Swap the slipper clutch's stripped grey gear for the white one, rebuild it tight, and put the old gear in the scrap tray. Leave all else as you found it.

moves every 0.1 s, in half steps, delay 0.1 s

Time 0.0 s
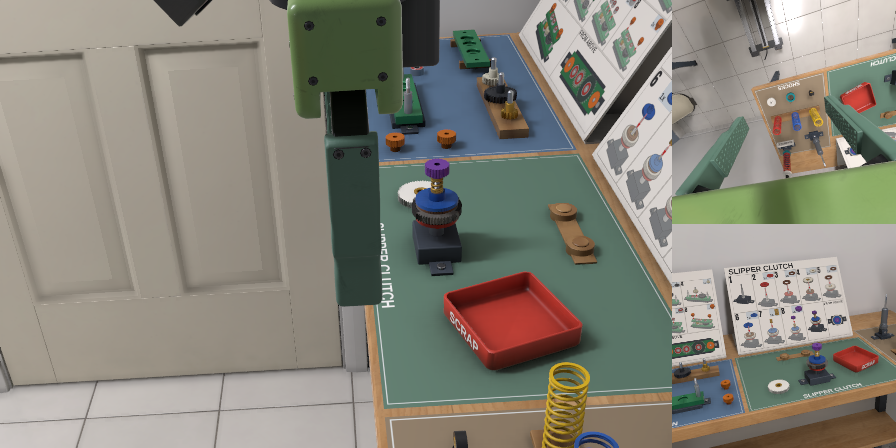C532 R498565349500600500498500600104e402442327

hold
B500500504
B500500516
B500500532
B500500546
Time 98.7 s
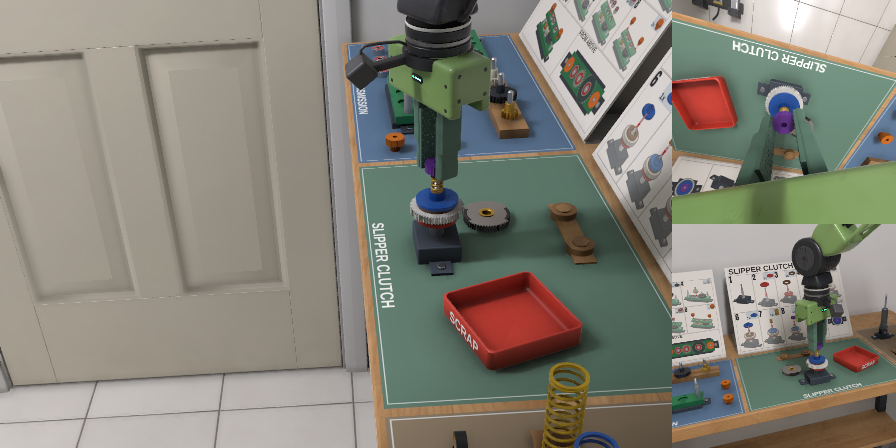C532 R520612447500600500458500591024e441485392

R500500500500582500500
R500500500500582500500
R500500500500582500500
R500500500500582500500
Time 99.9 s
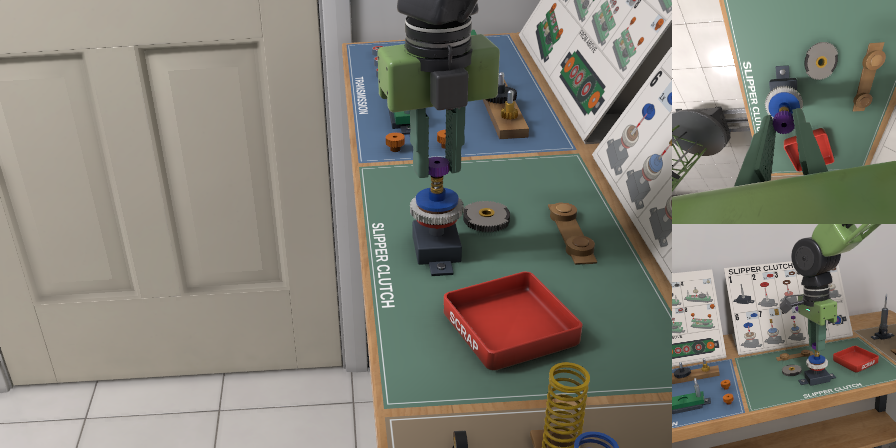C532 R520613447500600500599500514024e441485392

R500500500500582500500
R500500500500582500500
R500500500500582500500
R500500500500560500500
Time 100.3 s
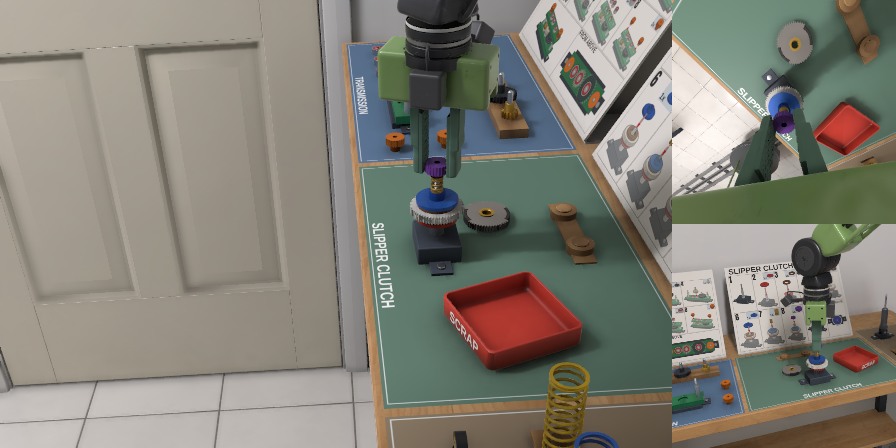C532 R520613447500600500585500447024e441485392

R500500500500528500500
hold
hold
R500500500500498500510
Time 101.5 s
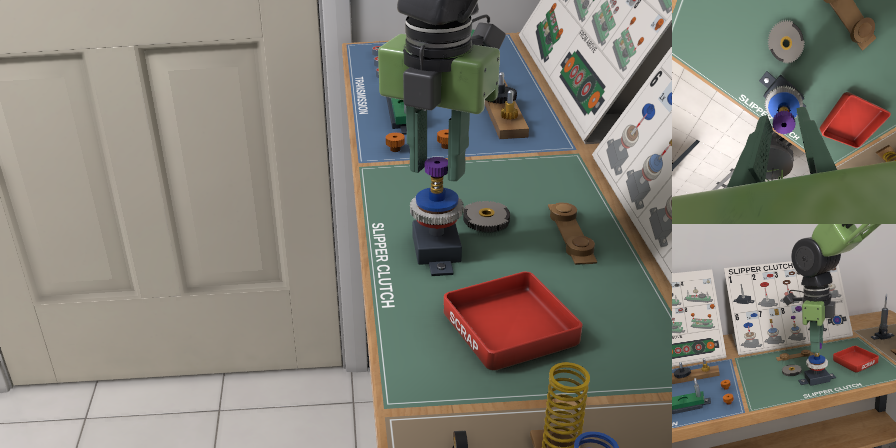C532 R520613447500600500592500460033e441485392

R500500500500418500500
R500500500500420500500
R500500500500420500500
R500500500500418500500
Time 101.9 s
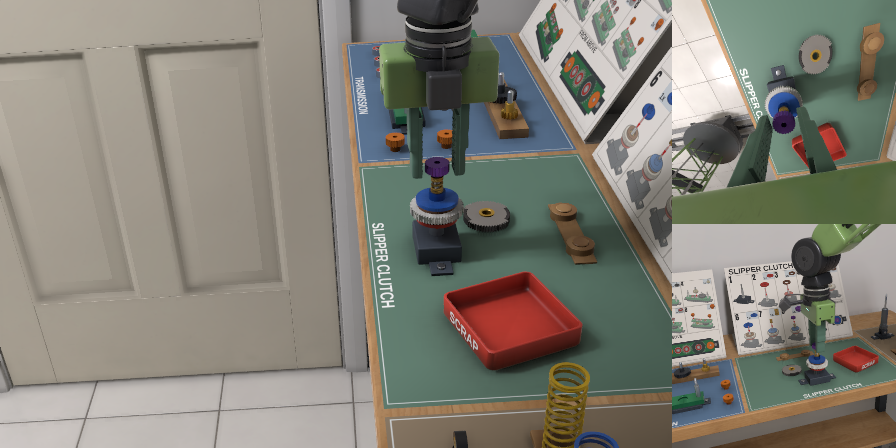C532 R520613447500600500599500513033e441485392

R500500500500418500500
R500500500500418500500
R500500500500420500500
R500500500500420500500
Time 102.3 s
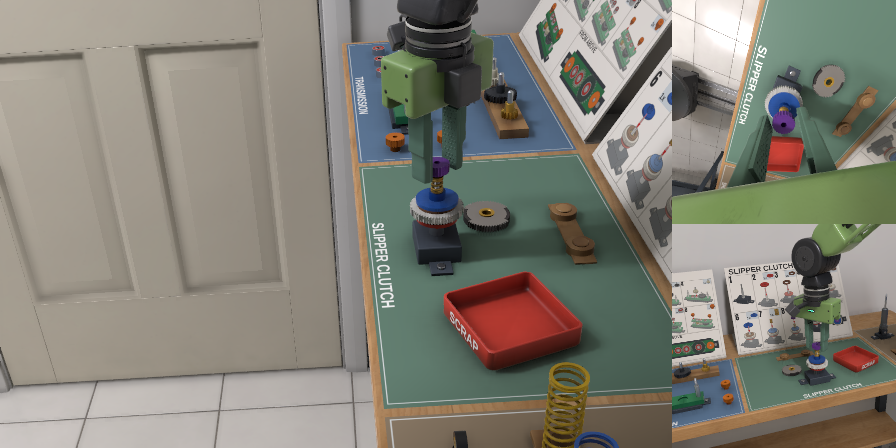C532 R520613447500600500573500568033e441485392

R500500500500418500500
R500500500500418500500
R500500500500420500500
R500500500500420500500
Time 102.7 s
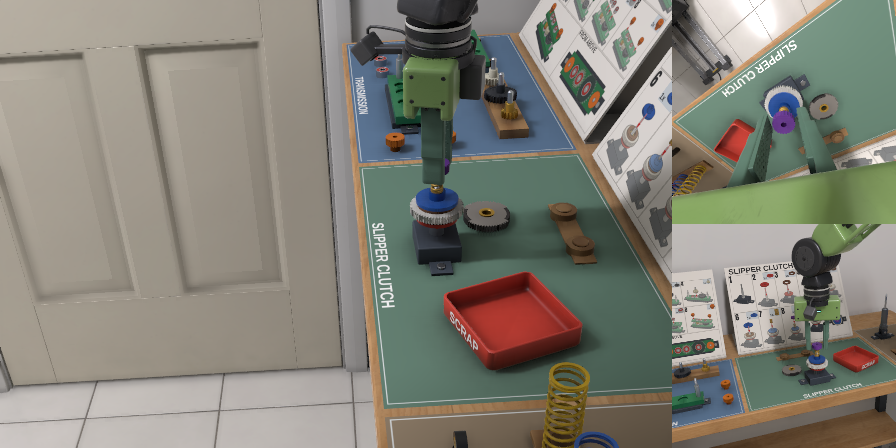C532 R520613447500600500520500598033e441485392

R500500500500418500500
R500500500500418500500
R500500500500420500500
R500500500500420500500
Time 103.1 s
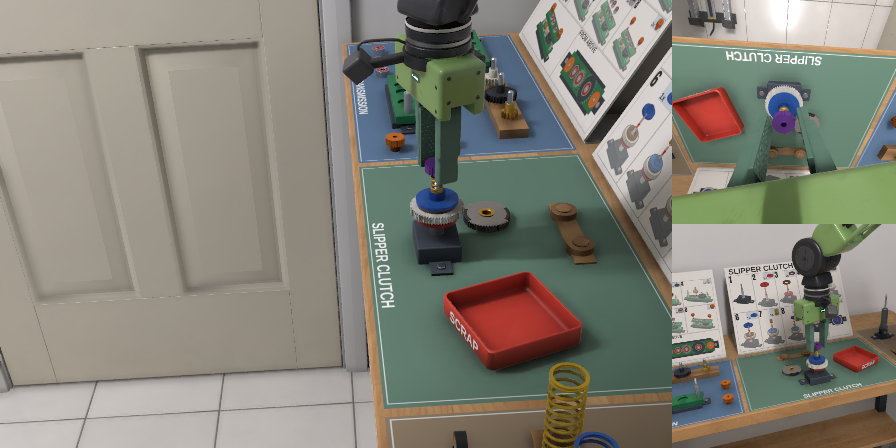C532 R520613447500600500460500592033e441485392

R500500500500418500500
R500500500500418500500
R500500500500420500500
R500500500500420500500
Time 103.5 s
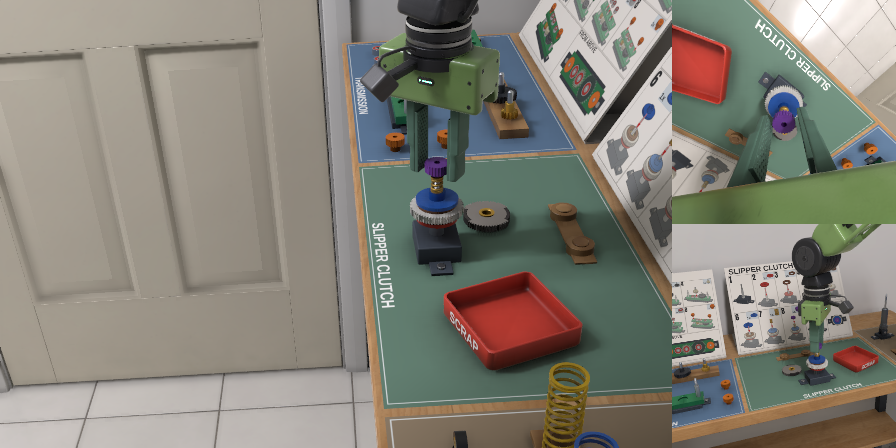C532 R520613447500600500414500552033e441485392

R500500500500418500500
R500500500500418500500
R500500500500420500500
R500500500500420500500
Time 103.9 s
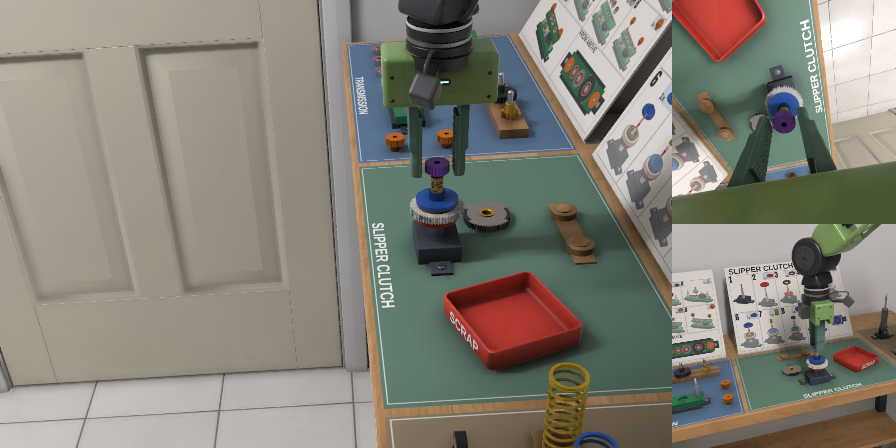C532 R520612447500600500400500493033e441485392

R500500500500418500500
R500500500500418500500
R500500500500420500500
R500500500500420500500
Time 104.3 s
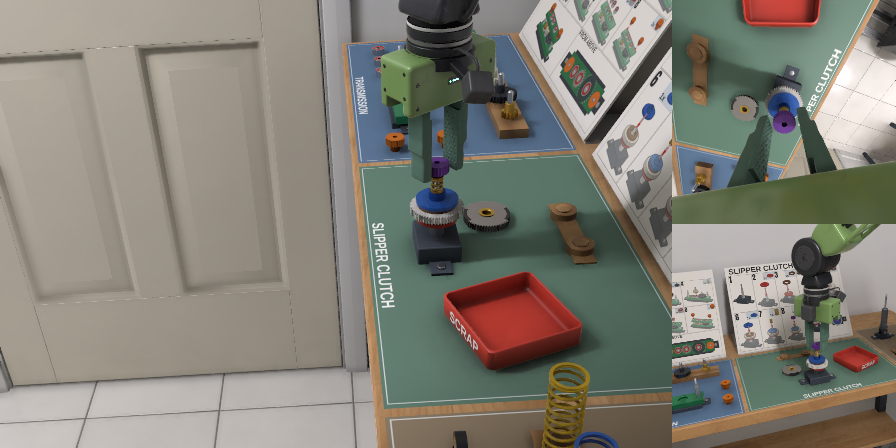C532 R520612447499600500428500431033e441486392

R500500500500418500500
R500500500500418500500
R500500500500420500500
R500500500500420500500
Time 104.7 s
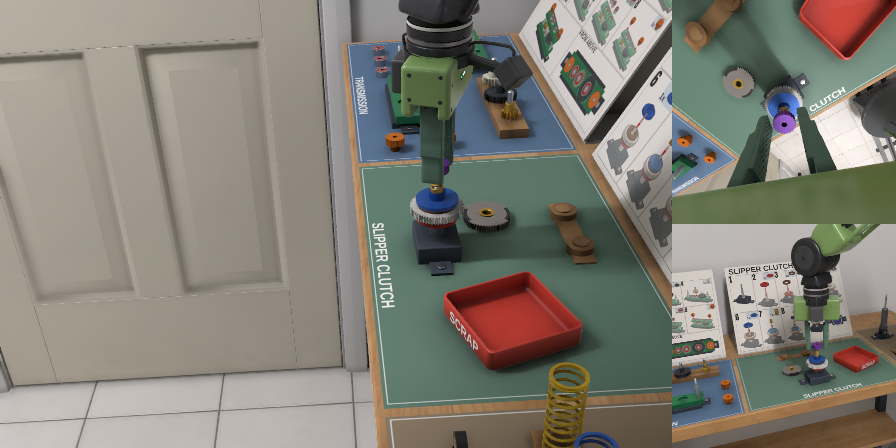C532 R520612447500600500481500402033e441486392

R500500500500418500500
R500500500500430500479
R500500500500458500500
R500500500500494500500
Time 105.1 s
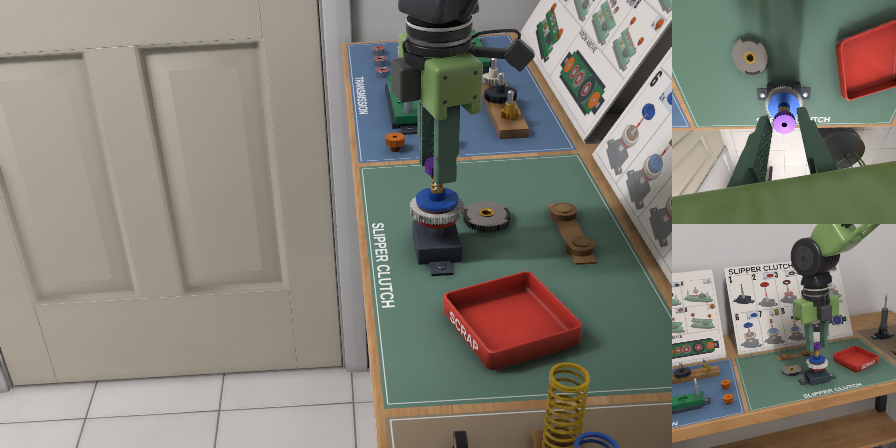C532 R520612447500600499531500405031e441486392

R500500500500540500500
R500500500501570498500
R500500500501580498500
R500500500500582500500
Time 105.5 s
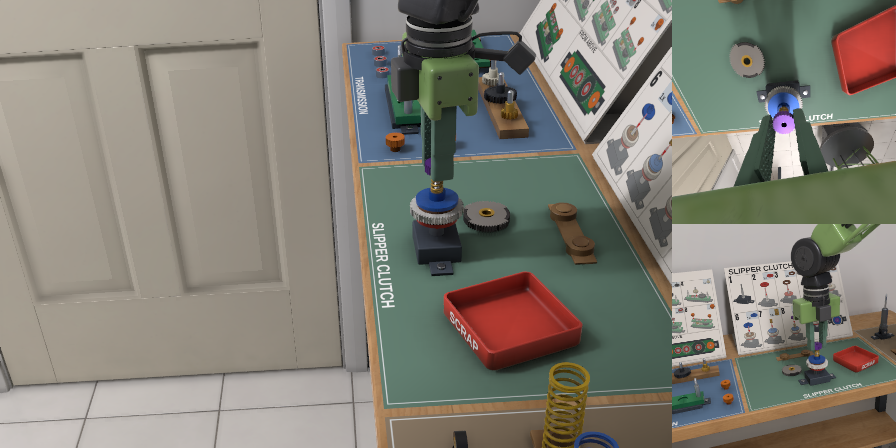C532 R520613447500600500510500401024e441486392

R500500500502582501500
R500500500502582501500
R500500500500582500500
R500500500500582500500
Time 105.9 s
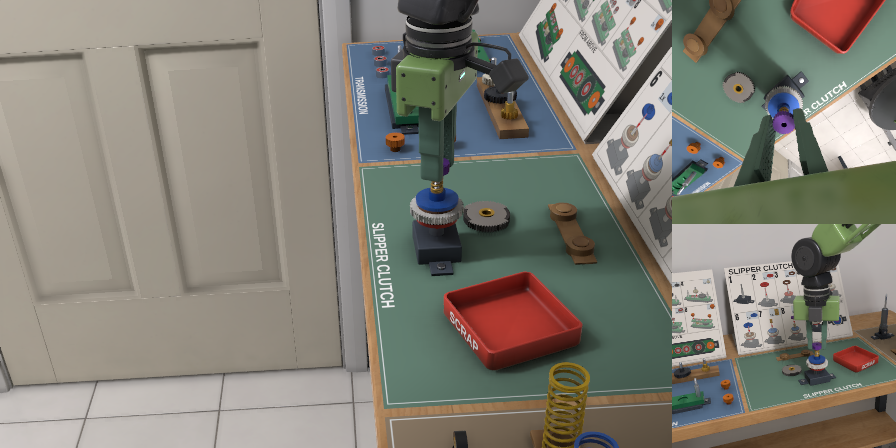C532 R520613447500600500450500413024e441486392

R499500502500582500500
R500500500500582500500
R500500500500582500500
R500500500500582500500
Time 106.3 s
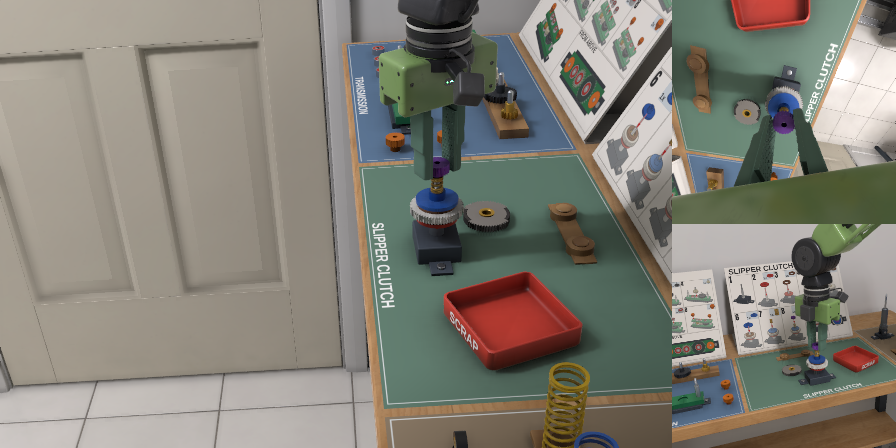C532 R520613447500600500409500458024e441485392

R500500500500582500500
R500500500500582500500
R500500500500582500500
R500500500500582500500
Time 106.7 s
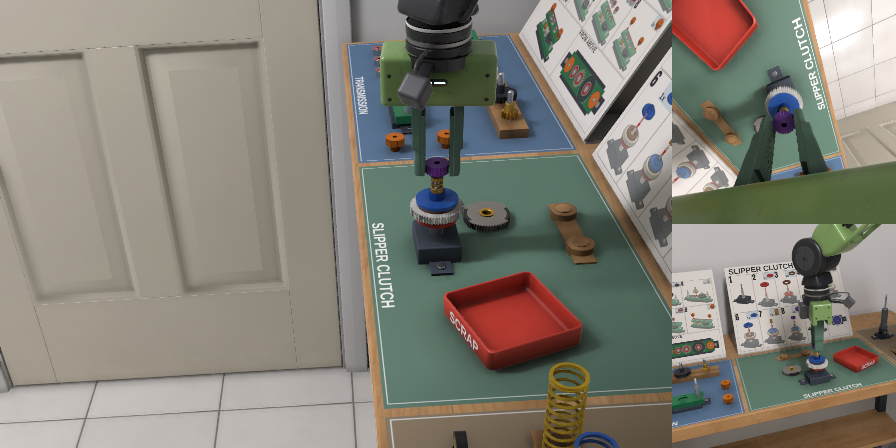C532 R520613447500600500402500519024e441485392

R500500500500582500500
R500500500500582500500
R500500500500582500500
R502500501500582500500
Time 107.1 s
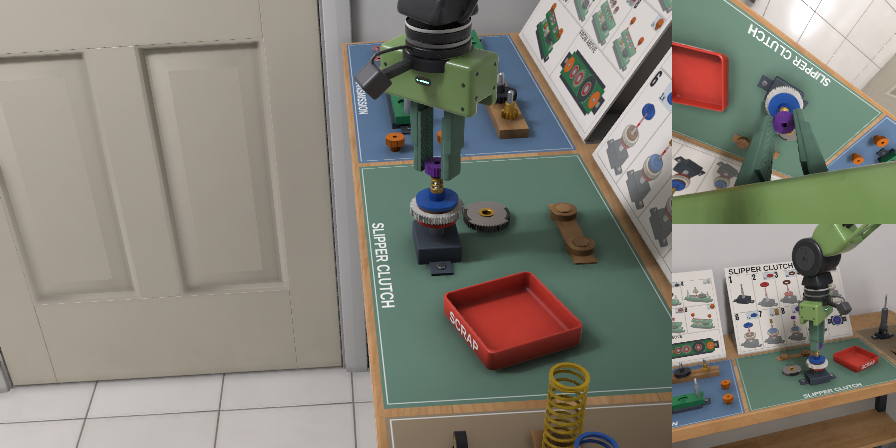C532 R520613447500600500437500578024e441485392

R502500501500582500500
R502500501500580500500
R500500500500580500500
R500500500500582500500
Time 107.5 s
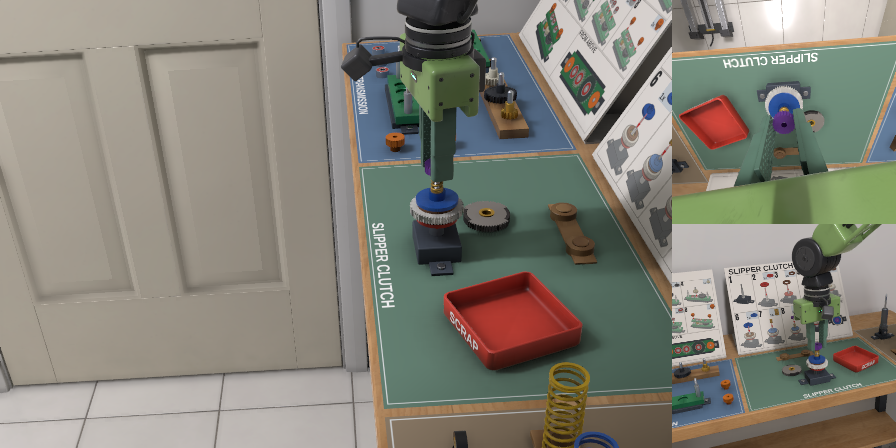C532 R520613447500600500486500599024e441485392

R500500500500582500500
R500500500500582500500
R500500500500582500500
R500500500500582500500
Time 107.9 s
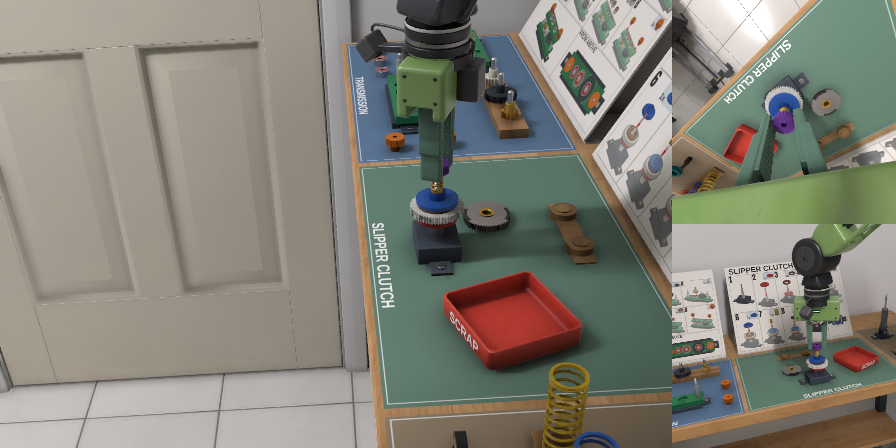C532 R520613447500600500546500589024e441485392

R500500500500582500500
R500500500500582500500
R500500500500582500500
R500500500500582500500
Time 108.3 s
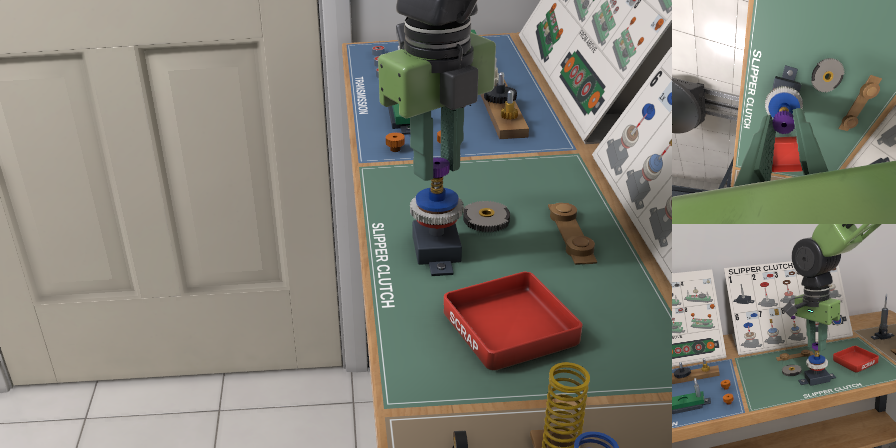C532 R520613447500600500592500538024e441485392

R500500500500582500500
R500500500500582500500
R500500500500582500500
R500500500500582500500
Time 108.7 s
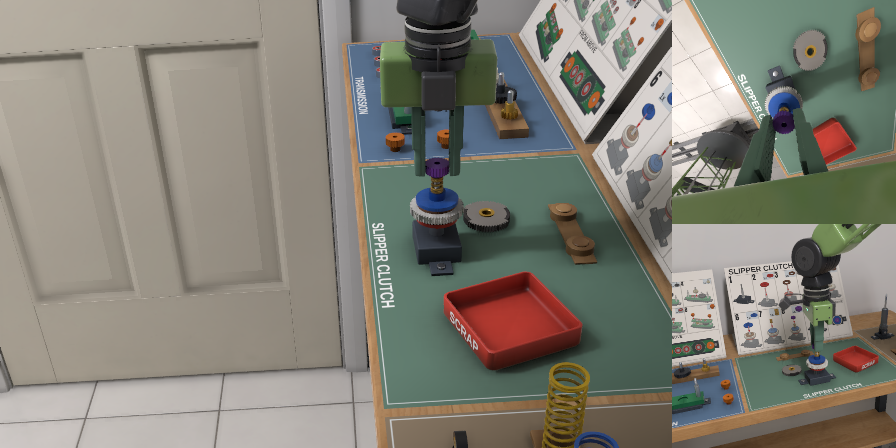C532 R520613447500600500597500477024e441485392

R500500500500582500500
R500500500500562500500
R500500500500530500500
hold
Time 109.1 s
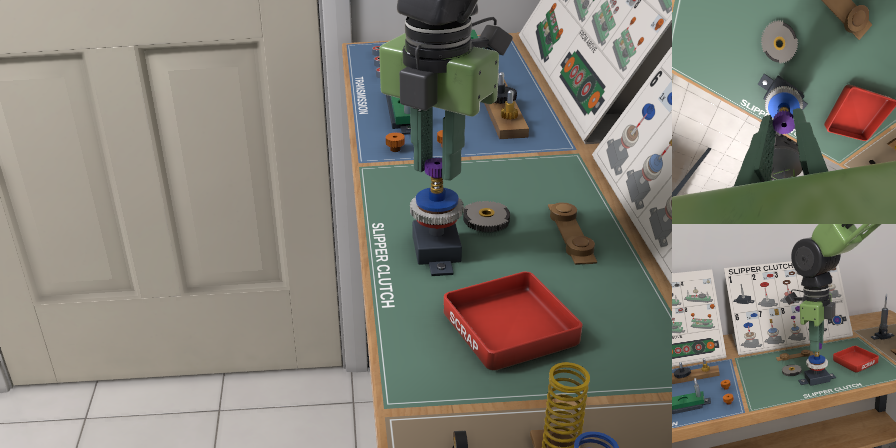C532 R520613447500600500574500433024e441486392

hold
R500500500500500500510
R500500500500500500509
hold
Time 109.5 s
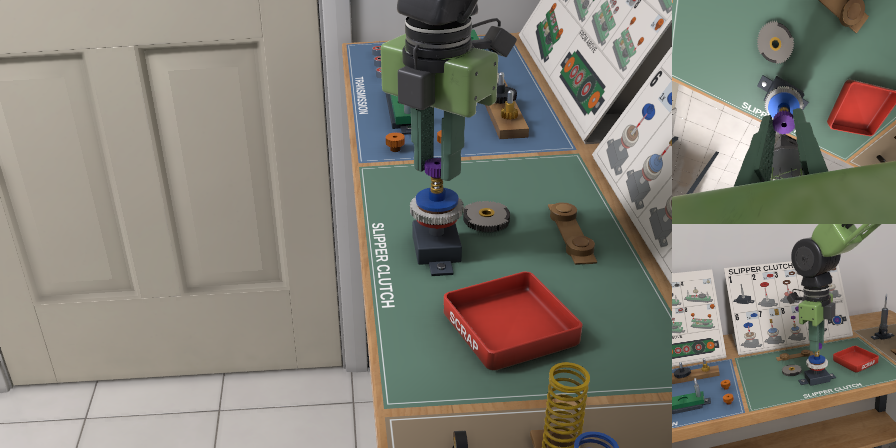C532 R520613447500600500573500432025e441486392

hold
R500500500500494500500
R500500500500466500500
R500500500500434500500
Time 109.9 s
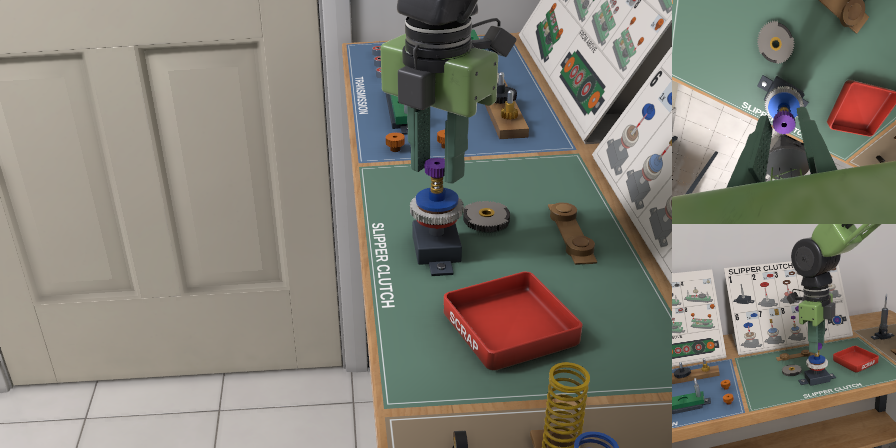C532 R520613447500600500576500435033e441486392

R500500500500420500500
R500500500500420500500
R500500500500420500500
R500500500500418500500
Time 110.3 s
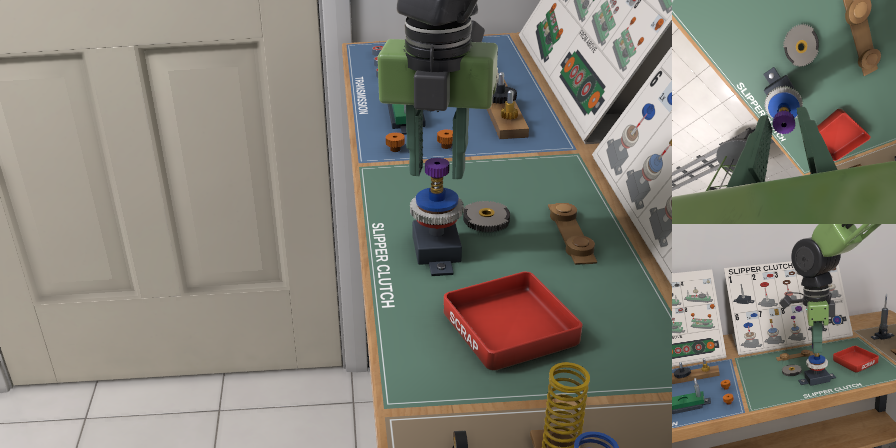C532 R520613447500600500598500481033e441485392

R500500500499418502500
R500500500499420502500
R500500500500420500500
R498500499500418500500
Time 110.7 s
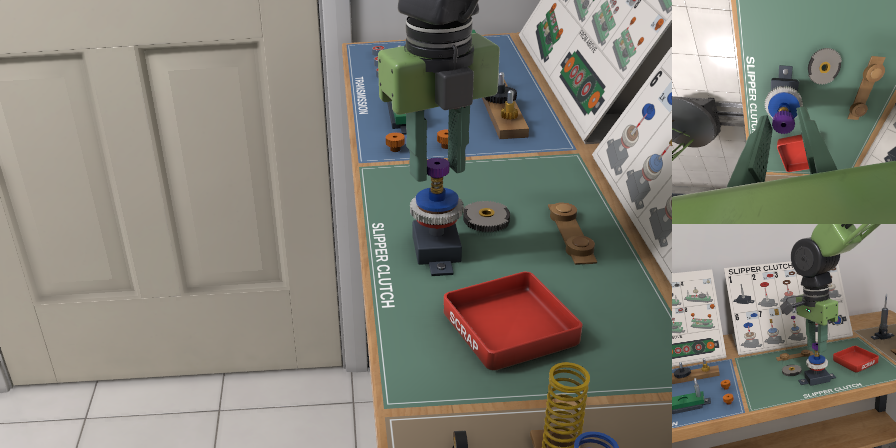C532 R520613447500600500591500541033e441486392

R500500500500418500500
R500502500500420500500
R500500500500420500500
R500500500500418500500
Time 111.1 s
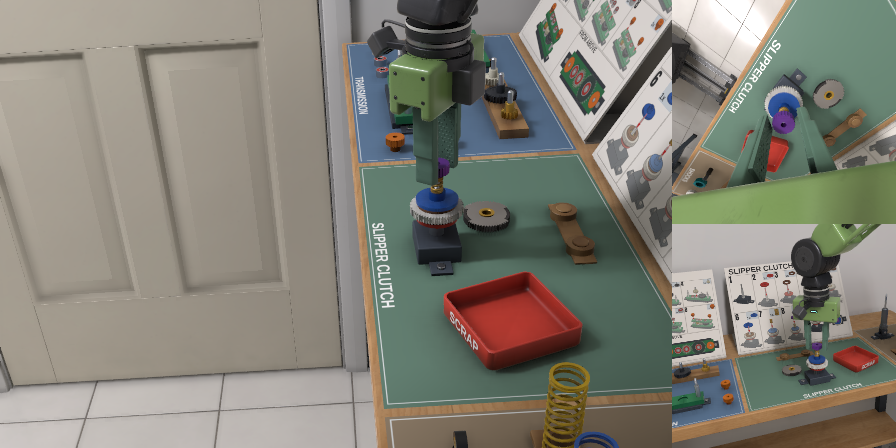C532 R520613447500600500551500586033e441486392

R500500500500418500500
R500500500500420500500
R500500500500420500500
R500500500499418502500
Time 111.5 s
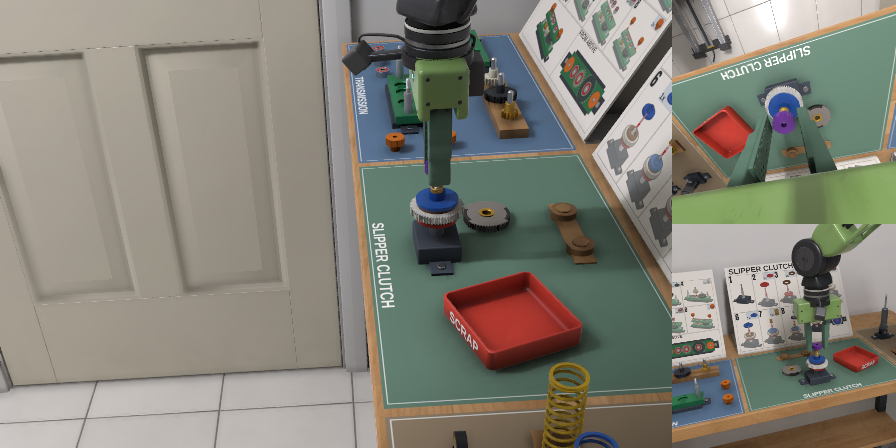C532 R520613447500600500492500600033e441485392

R500500500499418502500
R500500500500420500500
R500500500500420500500
R500500500500418500500
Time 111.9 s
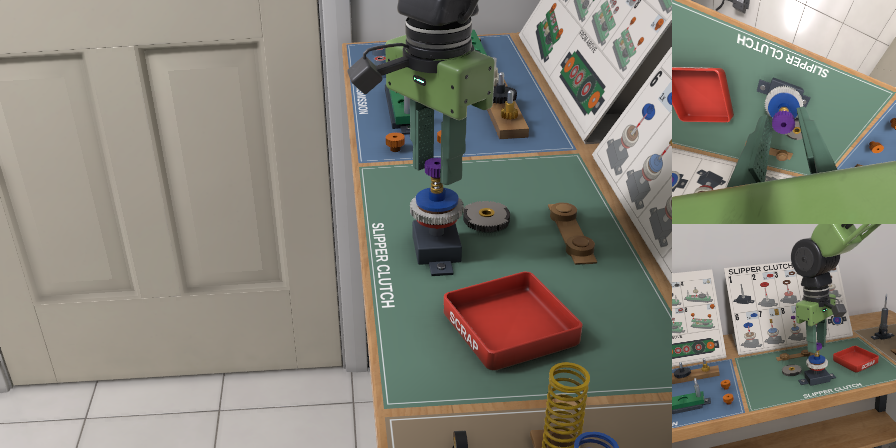C532 R520613447500600500436500576033e441486392

R500500500500418500500
R500498500500420500500
R500500500500420500500
R500502500500418500500
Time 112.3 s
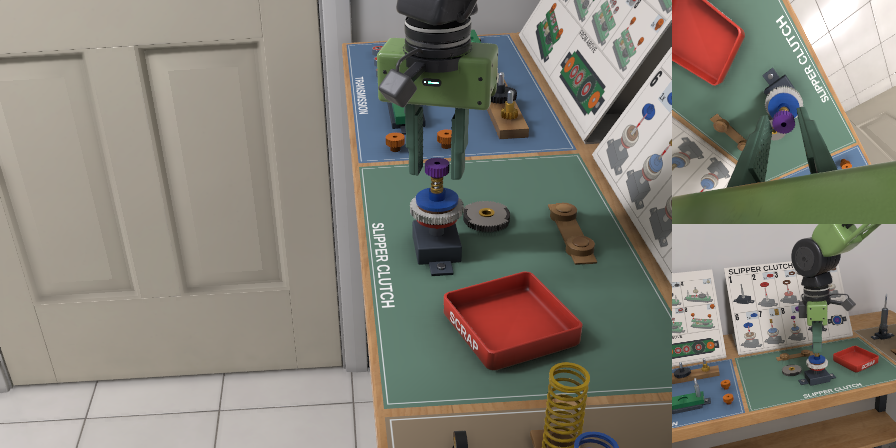C532 R520613447500600500402500518033e441486392

R500500500500418500500
R500500500500420500500
R500500500500420500500
R500500500500418500500
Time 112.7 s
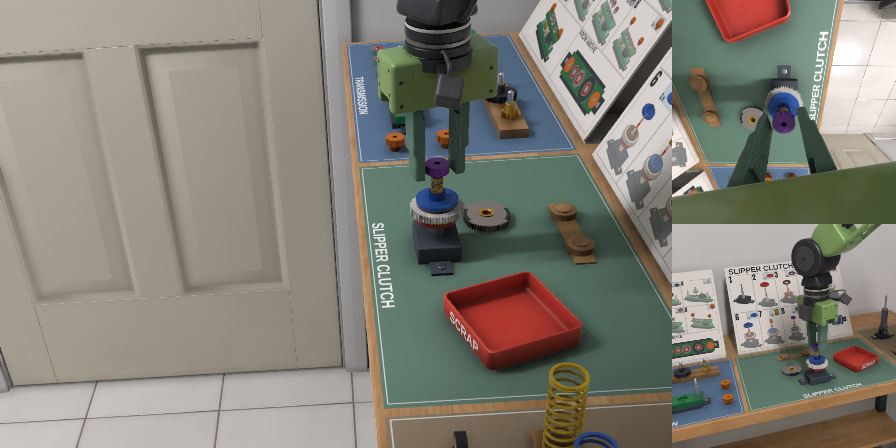C532 R520613447500600500406500465033e441485392

R500500500500418500500
R500500500500420500500
R500500500500420500500
R500500500500418500500
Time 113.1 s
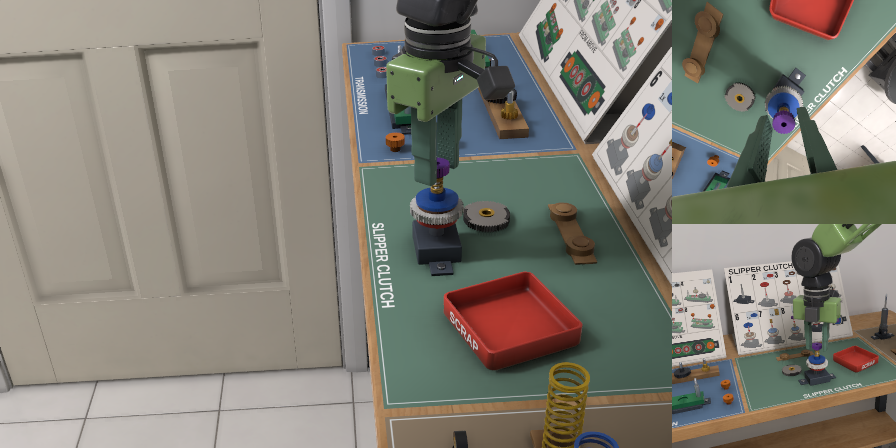C532 R520613447500600500444500417033e441485392

R500500500500418500500
R500500500500420500500
R500500500500420500500
R500500500500428500478
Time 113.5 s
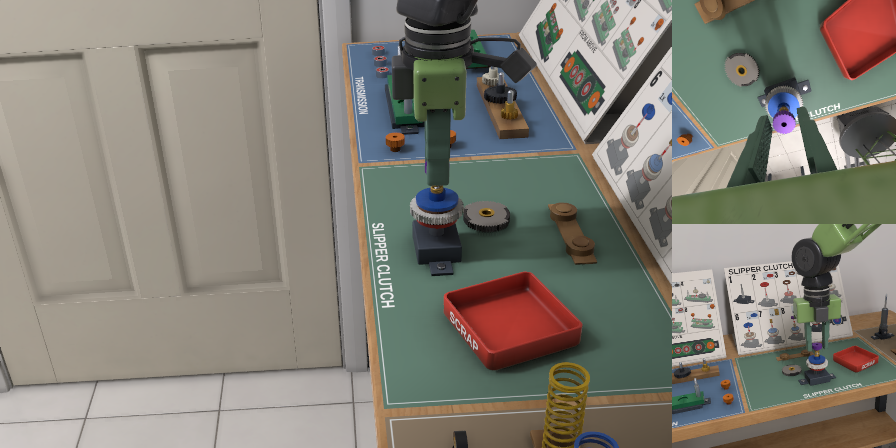C532 R520613447500600500510500400033e441485392

R500500500500454500500
R500500500500490500500
R500500500500534500500
R500500500500568500500
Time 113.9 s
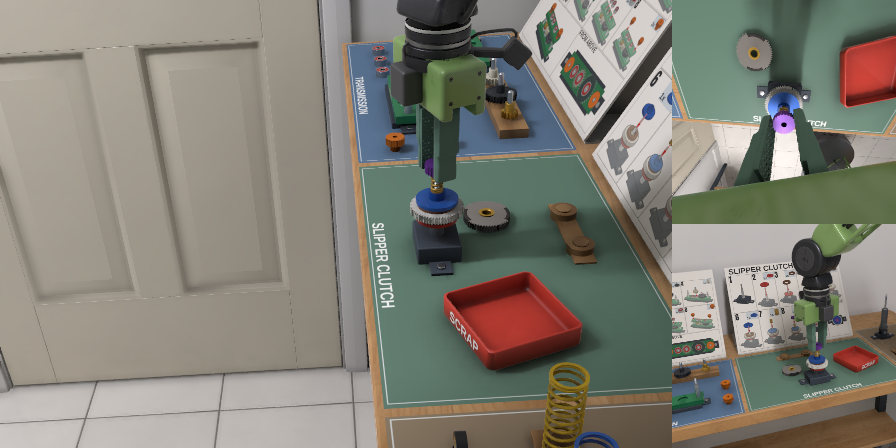C532 R520613447500600500532500405024e441485392

R500498500500582500500
R500498500500582500500
R500498500500582500500
R500498500500582500500
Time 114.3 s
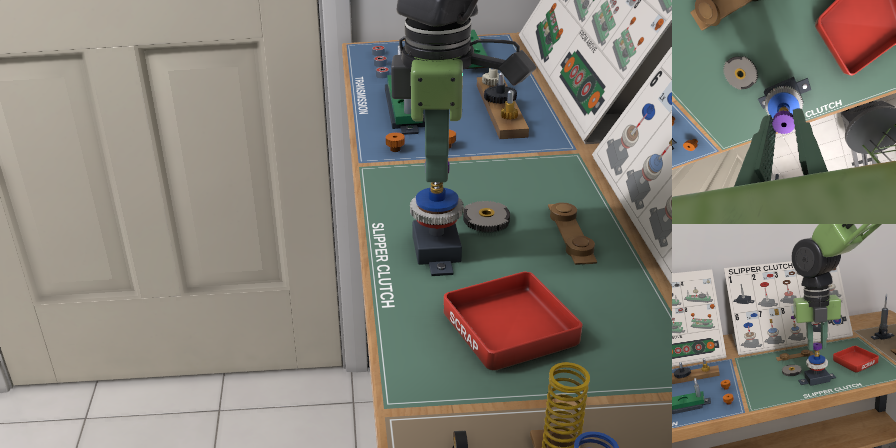C532 R520613447500600500481500402024e441485392

R500498500500582500500
R500498500500582500500
R500498500500582500500
R500498500500582500500
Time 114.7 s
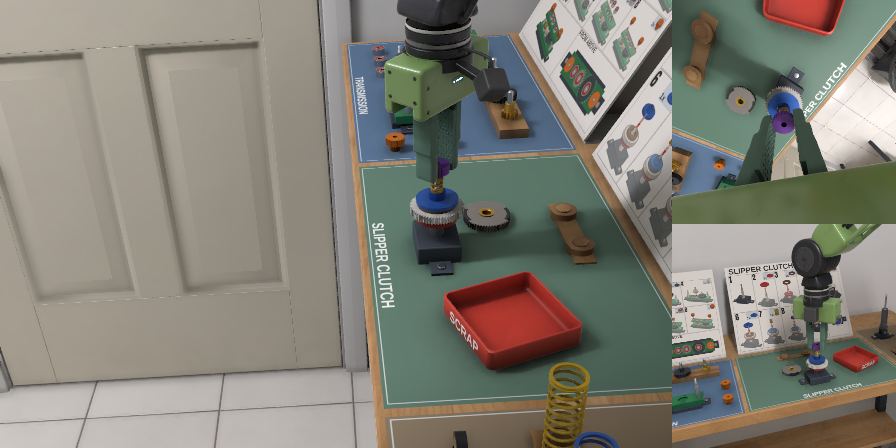C532 R520613447500600500422500438024e441486392

R500498500500582500500
R500498500500582500500
R500498500500582500500
R500498500500582500500
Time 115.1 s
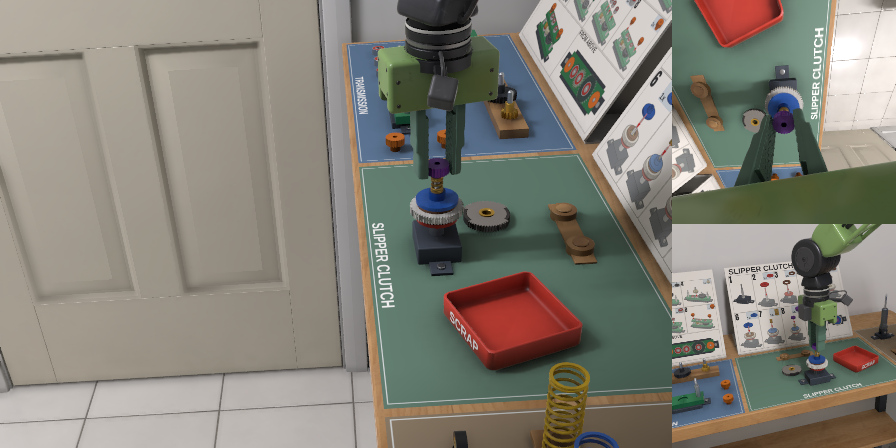C532 R520613447500600500401500487024e441486392

R500498500500580500500
R500498500500580500500
R500498500500582500500
R500498500500582500500
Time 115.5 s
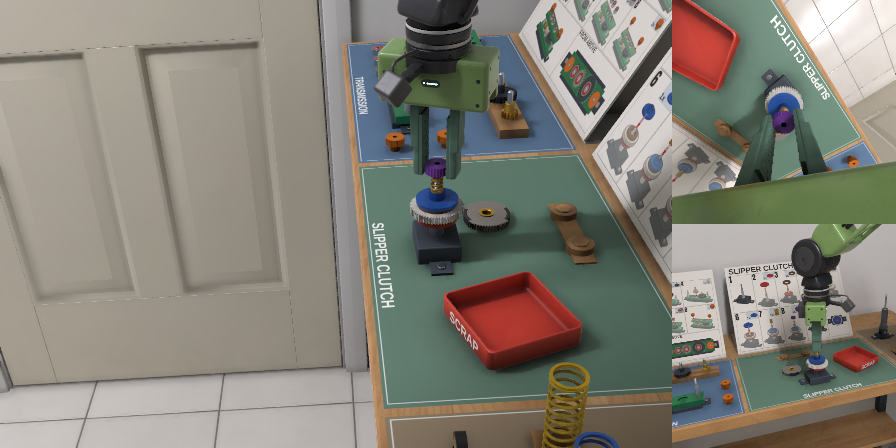C532 R520613447500600500411500546024e441486392

R500498500500582500500
R500498500500582500500
R500498500500582500500
R500498500500582500500
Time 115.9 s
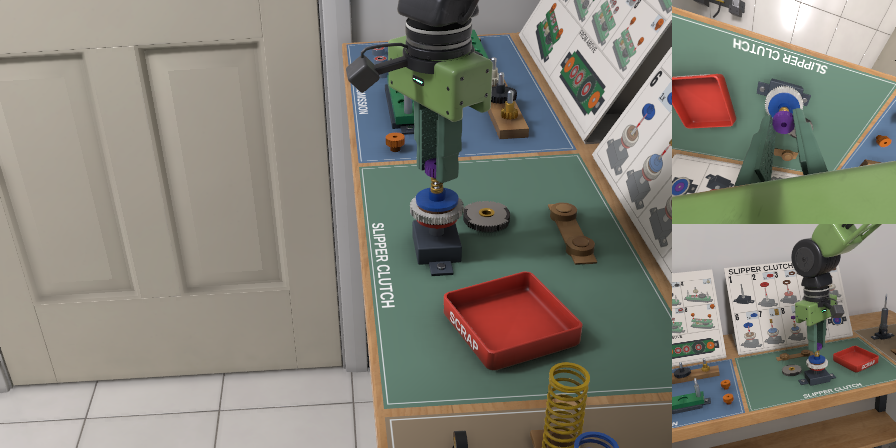C532 R520613447500600500455500589024e441486392

R500498500500582500500
R500498500500582500500
R500498500500582500500
R500498500500582500500
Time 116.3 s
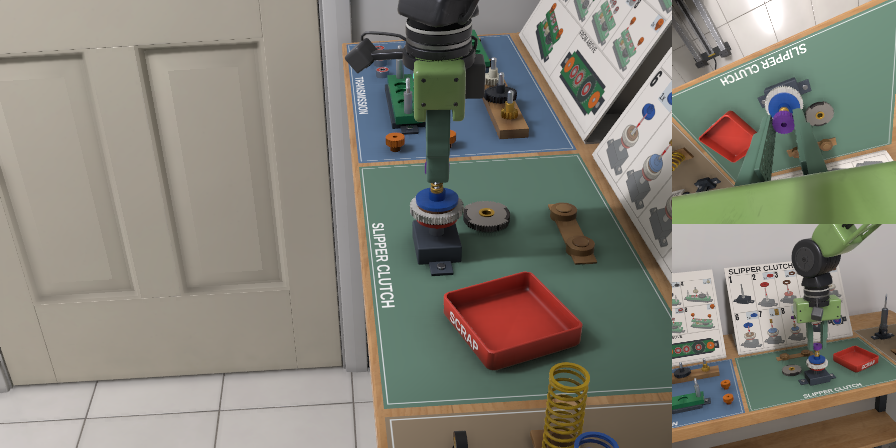C532 R520613447500600500516500599024e441486392

R500498500500582500500
R500498500500582500500
R500498500500582500500
R500498500500582500500
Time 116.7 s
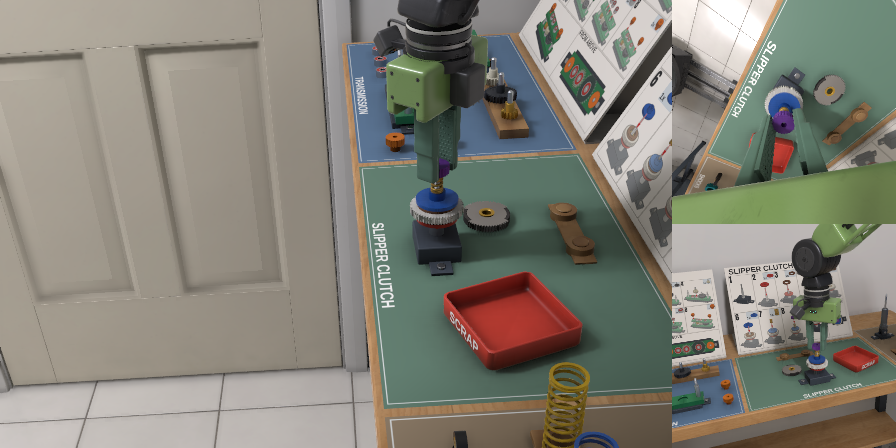C532 R520613447500600500570500571024e441486392

R500498500500582500500
R500500500500580500500
R500498500500580500500
R500498500500582500500
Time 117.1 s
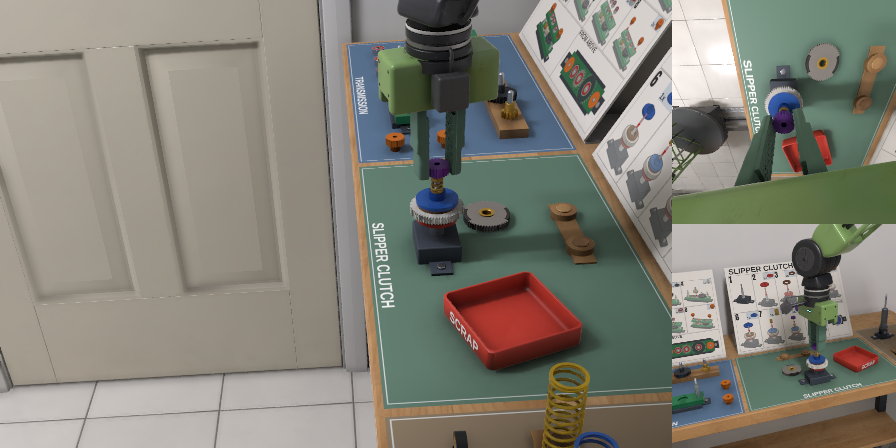C532 R520613447500600500598500518024e441486392

R500498500500582500500
R500498500500582500500
R500498500500582500500
R500498500500566500500
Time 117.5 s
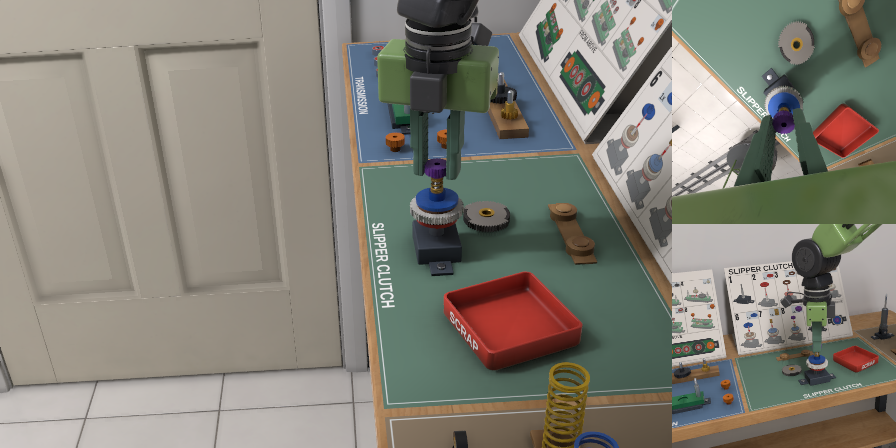C532 R520613447500600500590500457024e441486392

R500498500500534500500
hold
hold
hold
